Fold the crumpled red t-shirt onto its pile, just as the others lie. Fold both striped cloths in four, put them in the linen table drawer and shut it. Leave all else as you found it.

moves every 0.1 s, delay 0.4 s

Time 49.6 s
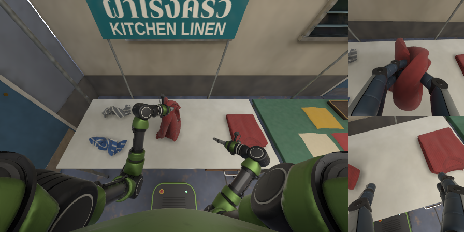C556 R585681324512579560598500481126t500425646i512574647m488574647e538657226 L487645369513567573598500482002t500515646i512496648m488495647e448658262 E500555

L496433505512502498500
L496434505511502498500
L496433504511502498500
L496433504510502498500
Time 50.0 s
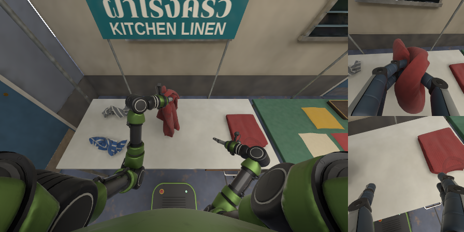C556 R585681324512579560598500481126t500425646i512574647m488574647e538656226 L486624371516557581598500481002t500515646i512496648m488495647e449655271 E500555

L496433504510502498500
L497433504510502498500
L496433504510501498500
L496433504510501497500
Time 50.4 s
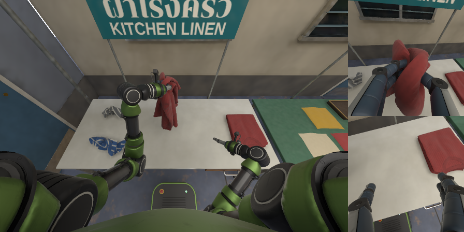C556 R585681324512579560598500481126t500425646i512574647m488574647e538656226 L485603373519546587598500479002t500515646i512496648m488495647e450650283 E500555

L496433504510502497500
L497434503509502497500
L497438503509502498500
L497445503508501498500
